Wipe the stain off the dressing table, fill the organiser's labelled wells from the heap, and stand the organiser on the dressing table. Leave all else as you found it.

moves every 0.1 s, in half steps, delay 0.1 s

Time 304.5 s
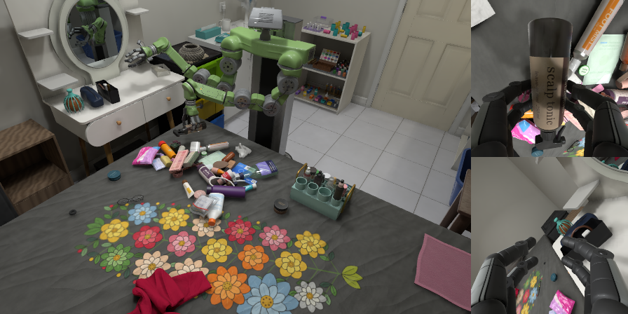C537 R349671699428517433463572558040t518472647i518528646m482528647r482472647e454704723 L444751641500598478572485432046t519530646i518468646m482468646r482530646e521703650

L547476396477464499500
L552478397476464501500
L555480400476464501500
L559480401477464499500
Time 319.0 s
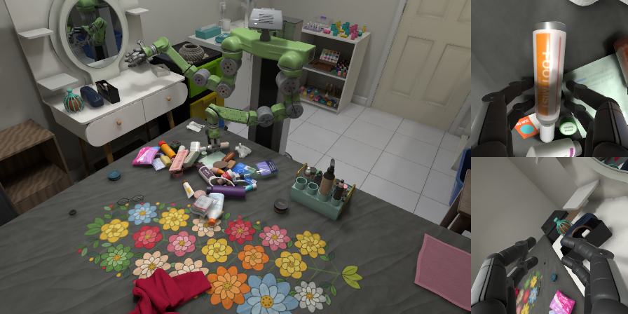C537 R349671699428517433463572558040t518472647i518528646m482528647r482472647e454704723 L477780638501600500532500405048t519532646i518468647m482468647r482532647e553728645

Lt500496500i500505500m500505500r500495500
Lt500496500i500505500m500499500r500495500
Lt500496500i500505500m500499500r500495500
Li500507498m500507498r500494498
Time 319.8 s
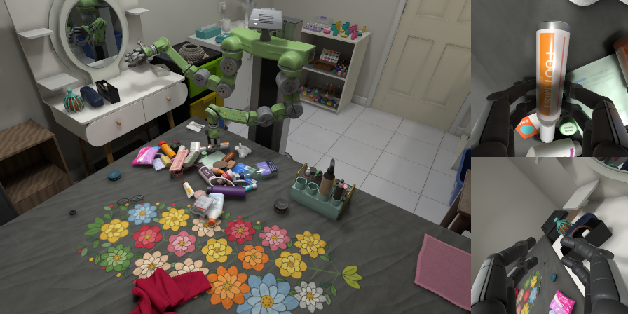C537 R348671699428517433463572558040t518472647i518528646m482528647r482472647e454704723 L477780638501600500532500405035t519526646i518475646m482474646r482525646e553728645

L515496504i500537483
L525488508m500536484
Re500498500 L525458508e513496503
L513428506498498499500
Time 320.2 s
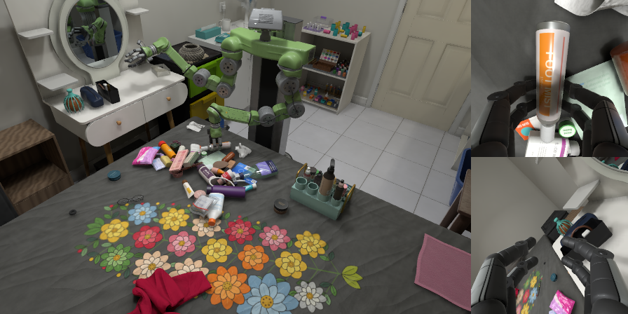C537 R349671699428517433463572558040t518472647i518528646m482528647r482472647e454704723 L480779639501600500532500405035t519526646i518475646m482474646r482525646e555728646

L489418501496492499500
L465422495493484499500
L451434475487470500500
L447444451482458500500
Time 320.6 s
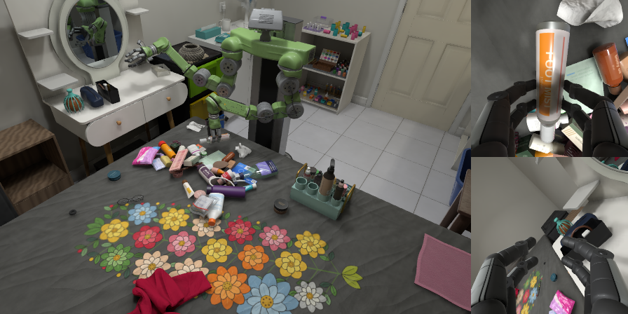C537 R349671699428517433463572559040t518472647i518528646m482528647r482472647e454704723 L476763638501600496540496408035t519526646i518475646m482474646r482525646e552721646

L458454426476448501500
L476462410473444501500
L496470398472444503500
L513472394472446503500
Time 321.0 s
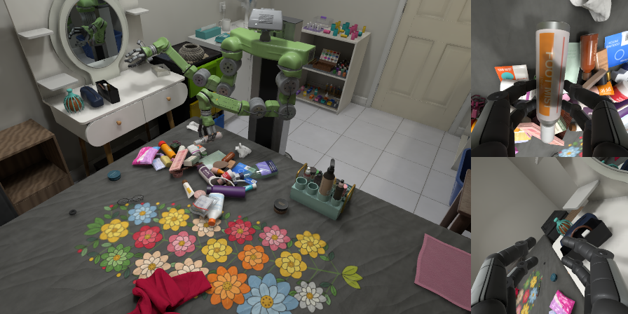C537 R348671699428517433463572559040t518472647i518528646m482528647r482472647e454704723 L469754619506597478573481435035t519526646i518475646m482474646r482525646e539712643

L526474394470448501500
L536478397469450500500
L546478401469452500500
L554480404472454500500
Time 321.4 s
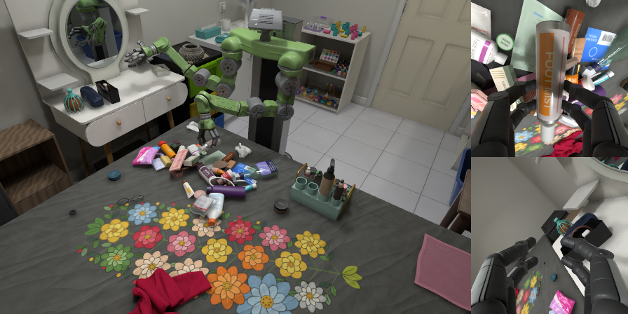C537 R349671699428517433463572559040t518472647i518528646m482528647r482472647e454704723 L474749599515592464590472466035t519526646i518475646m482474646r482525646e538710639

L561478408472456500500
L566480414470460498500
L568480421471464497500
L569480430474466497500
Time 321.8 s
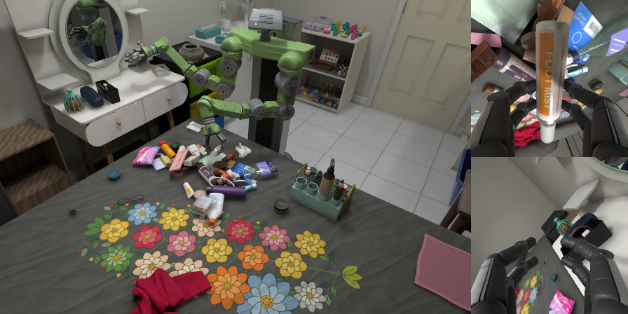C537 R349671699428517433463572558040t518472647i518528646m482528647r482472647e454704723 L486745580528584453595469500035t519526646i518475646m482474646r482525646e539710635

L569478435474468497500
L566480443475472495500
L544488466484482497500
L519496487
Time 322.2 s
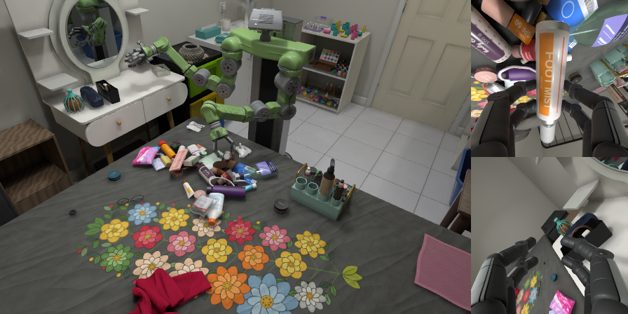C537 R349671699428517433463572558040t518472647i518528646m482528647r482472647e454704723 L500741567541574447591469526035t519526646i518475646m482474646r482525646e543711632

hold
L502498501
L507496498498498499500
L535490477488488498500
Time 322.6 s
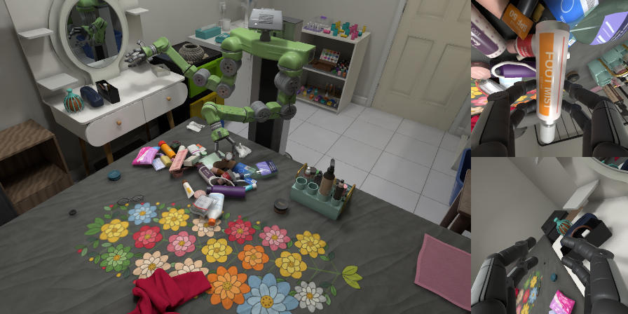C537 R348671699428517433463572558040t518472647i518528646m482528647r482472647e454704723 L500741567541574447591469528035t519526646i518475646m482474646r482525646e543711631

L566482456480478496500
L587476445474472494500
L593474448472470493500
L596474450471470491500
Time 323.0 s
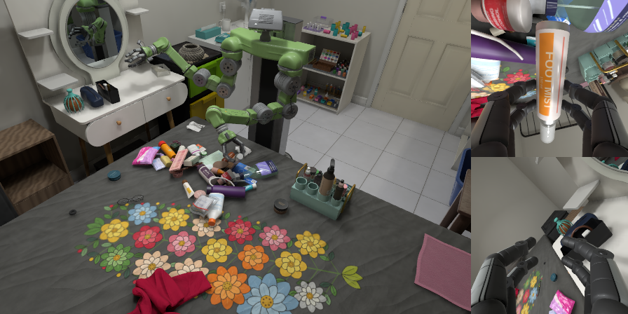C537 R349670699428517433463572558040t518472647i518528646m482528647r482472647e454704723 L517736556554562444583472549035t519526646i518475646m482474646r482525646e548714629

L597474453471472491500
L601474457472474490500
L603474461473474488500
L605474465472476487500
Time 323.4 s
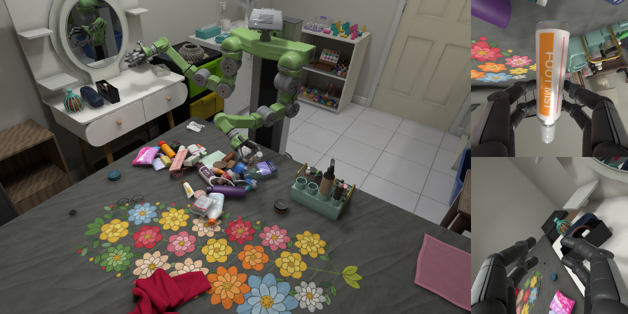C537 R349671699428517433463572558040t518472647i518528646m482528647r482472647e454704723 L535731547567549445571478567035t519526646i518475646m482474646r482525646e552717628

L605474468472476487500
L607476472473478485500
L608478473474480484500
L609482476477480484500
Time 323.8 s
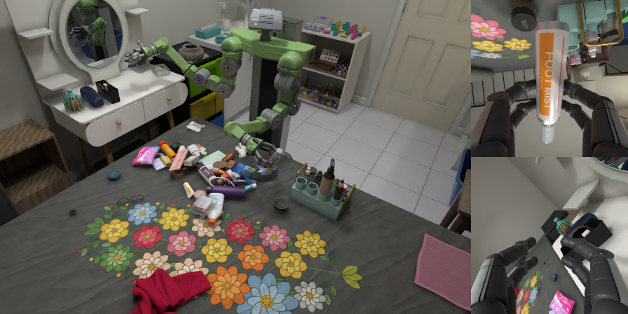C537 R349671699428517433463572558040t518472647i518528646m482528647r482472647e454704723 L557726541580532449557486581035t519526646i518475646m482474646r482525646e558720627

L609484479477482484500
L610488480477484484500
L610492480480486483500
L610500480483486483500
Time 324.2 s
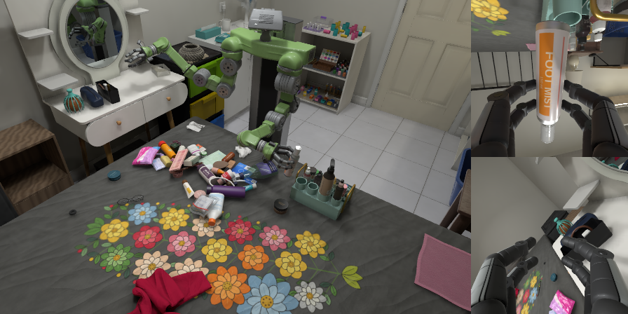C537 R349671699428517433463572558040t518472647i518528646m482528647r482472647e454704723 L580723536589515456545495589035t519526646i518475646m482474646r482525646e565723627

L608508480486488486500
L596518481489492488500
L582526483492494491500
L551532488494498495500
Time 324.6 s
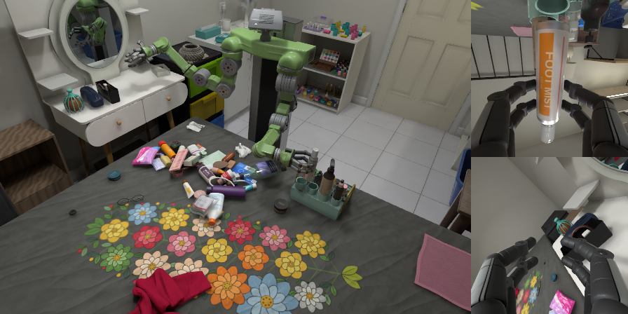C537 R349670699428517433463572558040t518472647i518528646m482528647r482472647e454704723 L601725532593502463537499593035t519526646i518475646m482474646r482525646e570726627

L525532495
L507522501
L502508501500500500500
L500500500
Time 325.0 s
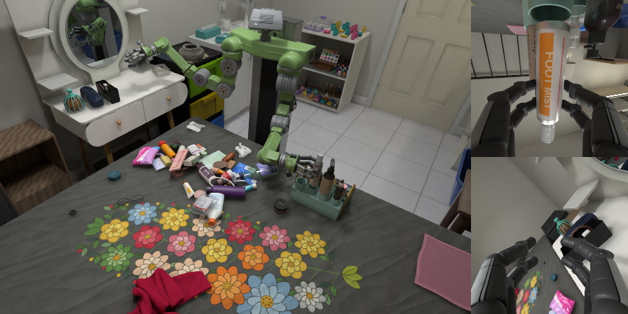C537 R349671699428517433463572559040t518472647i518528646m482528647r482472647e454704723 L606730531593500464536500593035t519526646i518475646m482474646r482525646e572729627

hold
hold
Lt500474488r500464483
hold
hold
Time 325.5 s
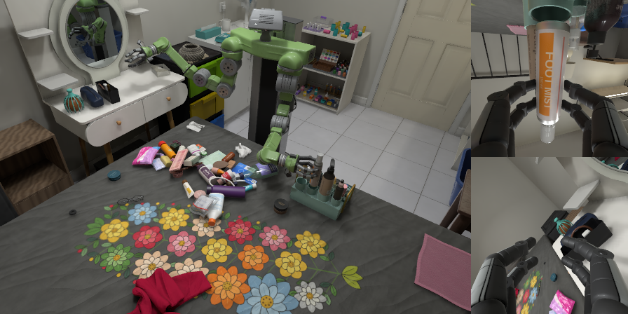C537 R349671699428517433463572559040t518472647i518528646m482528647r482472647e454704723 L605730531593500464536500593034t519525646i518475646m482474646r482525646e572729626

L501504498499500502500
L503510497
L503518497497500500500
L503524500
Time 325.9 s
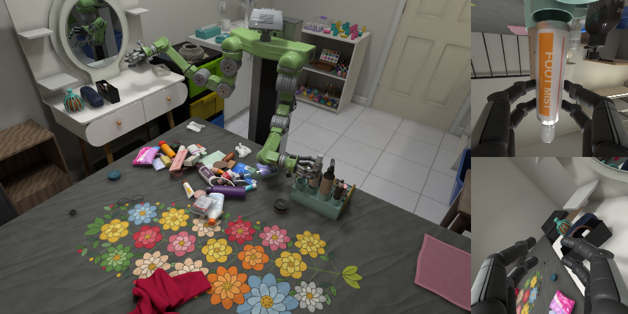C537 R349671699428517433463572559040t518472647i518528646m482528647r482472647e454704723 L605731530593500464536501593034t519525645i518475646m482474646r482525646e572729626

L502530501
L502536501
L502540501
L502538501
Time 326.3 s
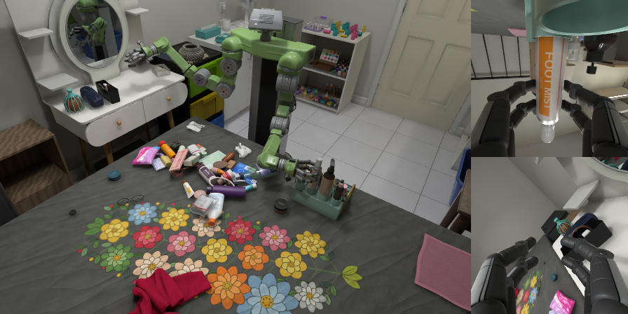C537 R349671699428517433463572559040t518472647i518528646m482528647r482472647e454704723 L606737530593499464536502593034t519525645i518475646m482474646r482525646e572731626

L502524501
hold
L500502500
hold
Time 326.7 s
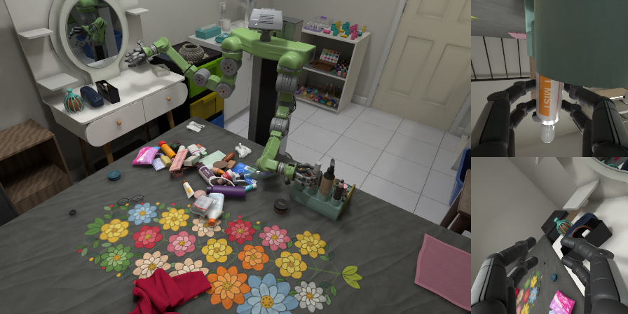C537 R349671699428517433463572558040t518472647i518528646m482528647r482472647e454704723 L605742530593499464536502593034t519525645i518475646m482474646r482525646e572732625

Lt500480493i500529489m500528490r500472489
Lt500493498i500510498m500510498r500490498
Lt500501500i500499500m500499500r500501500
Lt500501500i500499500m500499500r500501500
L503502500t500501500i500499500m500499500r500501500
Lt500502500i500499500m500499500r500501500
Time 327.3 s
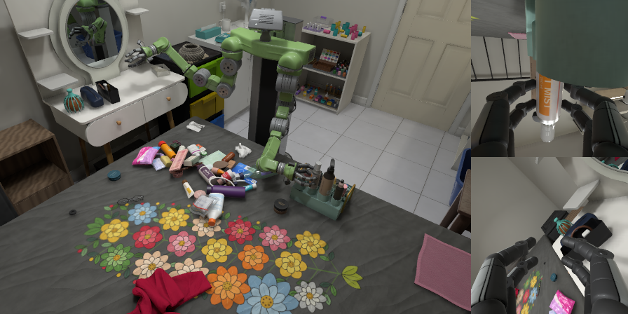C537 R349671699428517433463572558040t518472647i518528646m482528647r482472647e454704723 L605742530593499464536502593039t519528646i518473647m482472646r482527646e572732625

Li500498500m500498500r500502500
hold
L499498502
L489494507i500498500r500502500
L475488511t500501500m500499500
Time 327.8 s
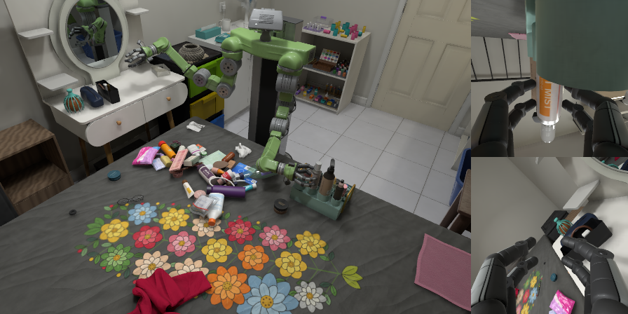C537 R349671699428517433463572559040t518472647i518528646m482528647r482472647e454704723 L605743530593500464536502593043t519530646i518471647m482470646r482529646e572732625

L453476518t500501501r500502500
L440466523t500501501i500499500m500499500
L448462522
L466466516t500501500
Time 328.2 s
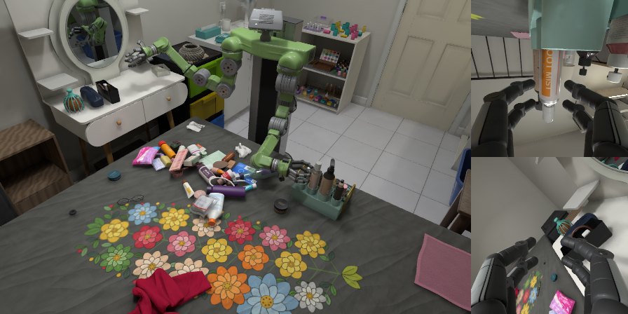C537 R349671699428517433463572559040t518472647i518528646m482528647r482472647e454704723 L596738534593500463537502593045t519531646i518469647m482469646r482531646e570732627

L484478507
hold
hold
hold
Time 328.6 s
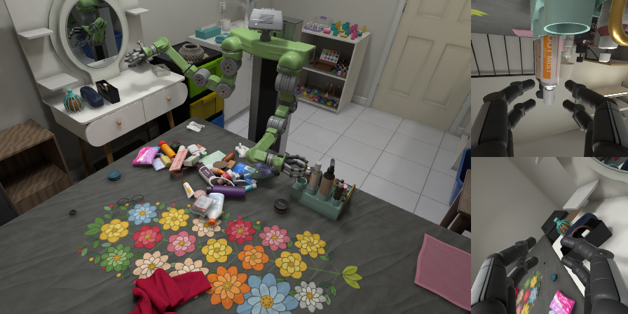C537 R349671699428517433463572558040t518472647i518528646m482528647r482472647e454704723 L591733536593500464536502593046t519532647i518469647m482469646r482531646e568731627

hold
hold
L502502501
hold
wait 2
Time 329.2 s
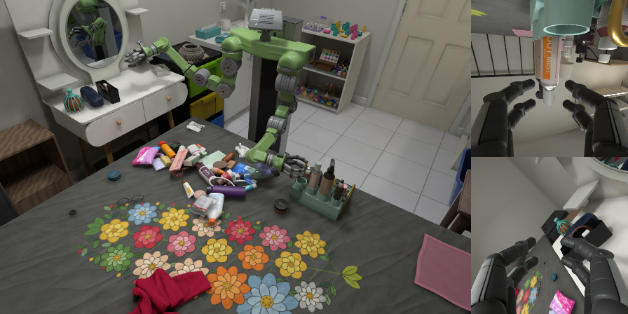C537 R349671699428517433463572559040t518472647i518528646m482528647r482472647e454704723 L591734536593500464536502593046t519532647i518469647m482469646r482531646e568731627

L488488505503502503500t500506500i500494500m500494500r500506500
L469476513507504504500i500493500m500493500r500507500
L441464518515506504500
L421458520522508505500t500502500
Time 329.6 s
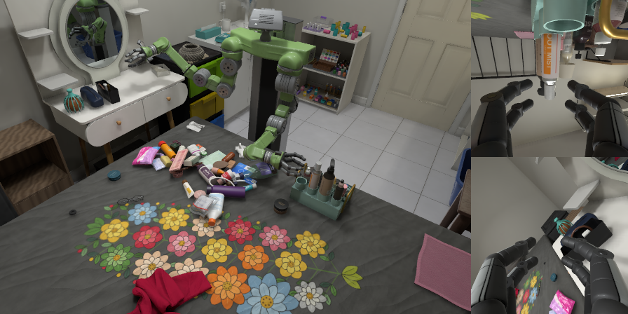C537 R349671699428517433463572559040t518472647i518528646m482528647r482472647e454704723 L587731537592502462538499592056t519537647i518464647m482464646r482536646e568730628

L405464517529512506500
L396474512535516505500
L391488508539522506500
L388498506543524507500
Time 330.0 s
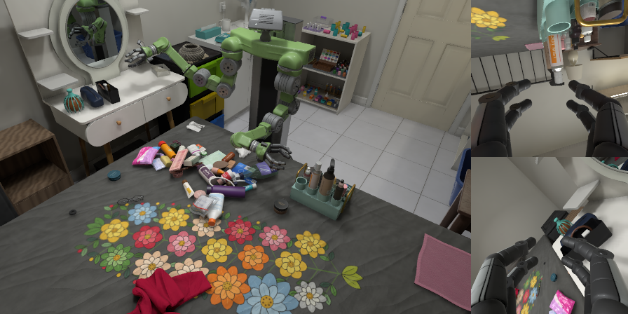C537 R348671699428517433463572559040t518472647i518528646m482528647r482472647e454704723 L566725541588514455547481586059t519538646i518462647m482462646r482538646e562727627

L388506506546526504500
L388512506547530503500
L389520509547532503500
L392522514547534503500
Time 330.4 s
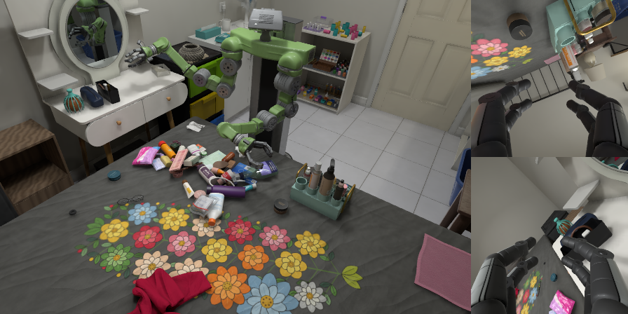C537 R348671699428517433463572559040t518472647i518528646m482528647r482472647e454704723 L542727542577533446563457564059t519538646i518462647m482462646r482538646e553722625

L397524518544534500500
L404524519541534501500
L423520517533528498500
L447514513524520499500
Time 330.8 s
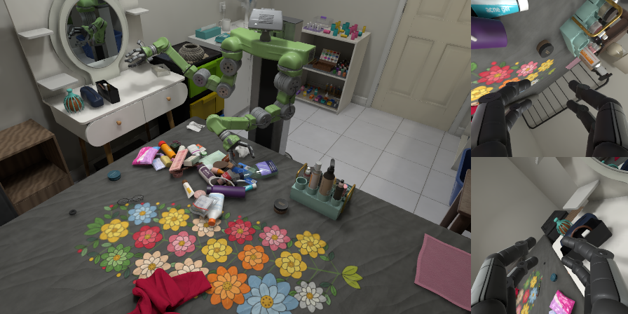C537 R348671699428517433463572559040t518472647i518528646m482528647r482472647e454704723 L519733546563550441575440529059t519538646i518462647m482462646r482538646e543716624

L474506507513512500500
hold
hold
hold
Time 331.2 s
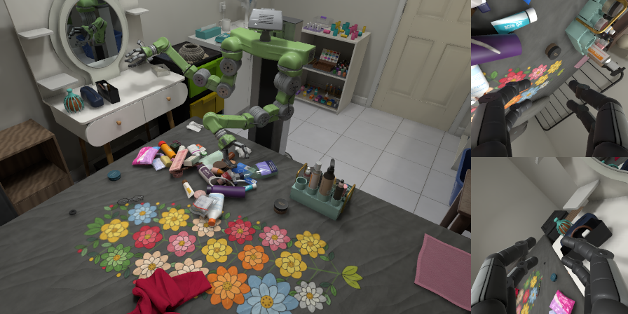C537 R349671699428517433463572559040t518472647i518528646m482528647r482472647e454704723 L515734547561554441576439522059t519538646i518462647m482462646r482538646e541715624

hold
B501500500
B508496500
B520490499
B534483499
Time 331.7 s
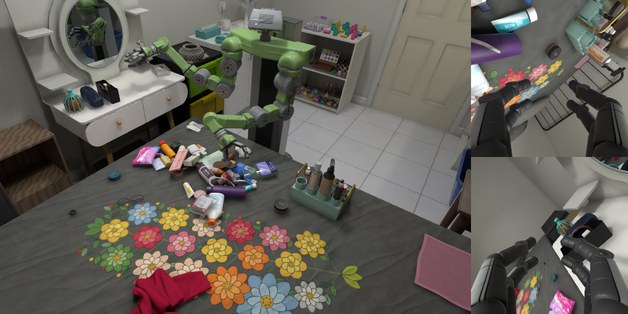C537 R348670699428517433462572558040t518472647i518528646m482528647r482472647e451704721 L514733546560554441576439522059t519538646i518462647m482462646r482538646e538715622

B545478499
B552474499
L498502499 B553474498
B549476498
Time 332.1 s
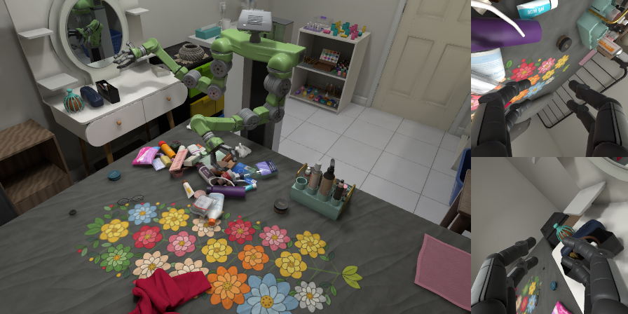C537 R331671691428517433463572559040t518472647i518528646m482528647r482472647e436704714 L497734538560554441576439522059t519538646i518462647m482462646r482538646e523715615

B541480499
B529486499
B514493500
hold
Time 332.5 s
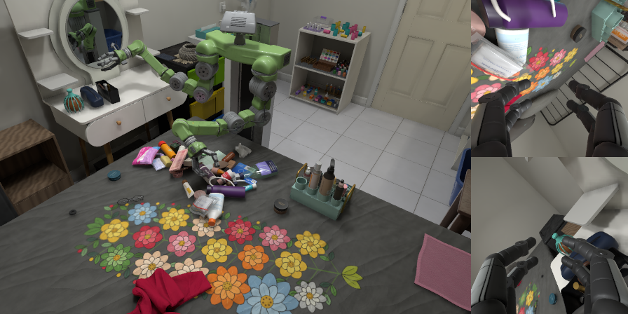C537 R312671683427518433463572559040t518472647i518528646m482528647r482472647e419704706 L478734529560554441576438521059t519538646i518462647m482462646r482538646e505715607

hold
hold
hold
hold
